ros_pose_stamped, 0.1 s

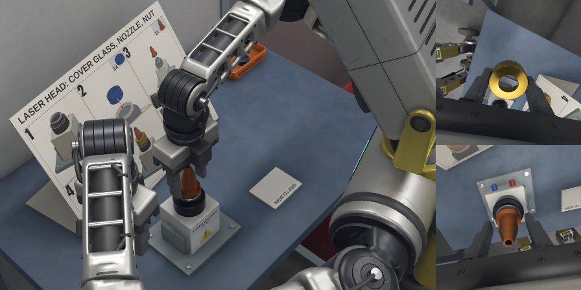R 390 47 164, 0 0 -100, -26 -96 0, 53. L 391 238 232, 0 0 -100, 100 -6 0, 55. Base. Camera 2 673 1039, 32 -61 -73, -89 -46 0
right_pose: {position: {x: 0.3901, y: 0.0474, z: 0.1637}, orientation: {x: 0.991, y: -0.133, z: -0.001, w: 0.000}}
right_gripper: {position: 0.0528}
left_pose: {position: {x: 0.3908, y: 0.2382, z: 0.2318}, orientation: {x: 0.728, y: 0.686, z: 0.000, w: 0.000}}
left_gripper: {position: 0.0547}
base: {forward: 0.0000, left: 0.0000, turn_left: 0.000}

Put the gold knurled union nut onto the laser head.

right_pose: {position: {x: 0.3901, y: 0.0473, z: 0.1886}, orientation: {x: 0.991, y: -0.132, z: 0.000, w: 0.000}}
left_pose: {position: {x: 0.3907, y: 0.2381, z: 0.2325}, orientation: {x: 0.728, y: 0.686, z: 0.000, w: 0.001}}
left_gripper: {position: 0.0426}
